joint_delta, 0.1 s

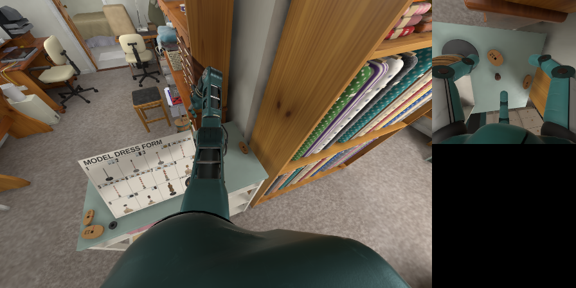R joints 25 65 51 34 -100 100, 665 -224 977, 13 -19 -97, -48 -87 11, 99, tips 0 -58 153, 50 29 152, -50 29 152. Torso joints 604. Base. Head -24 52. Camera 98 -32 1492, 56 -25 -79, -41 -91 0

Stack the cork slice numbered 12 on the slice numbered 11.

R522505423520506399501t500500500i500500500m500500500
